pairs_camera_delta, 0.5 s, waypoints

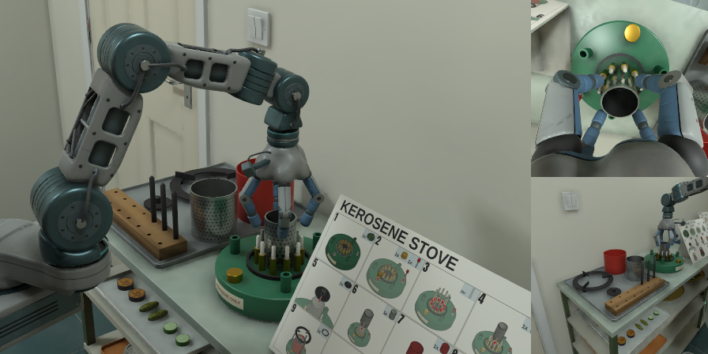R 30 82 1310, -1 92 40, -7 -40 91, 76, tips 0 -47 157, 47 0 158, 0 47 157, -48 0 158. Camera 752, 2 -92 -40

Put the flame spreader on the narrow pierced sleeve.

position x=+1 y=-21 z=-9 rotation rx=+0.0 ry=+0.0 rz=-0.1 grip=+1 thumb thumb_x=+0 thumb_y=-1 thumb_z=+0 index index_x=+1 index_y=+0 index_z=+0 middle middle_x=+0 middle_y=+0 middle_z=+0 ring ring_x=-1 ring_y=+0 ring_z=+0
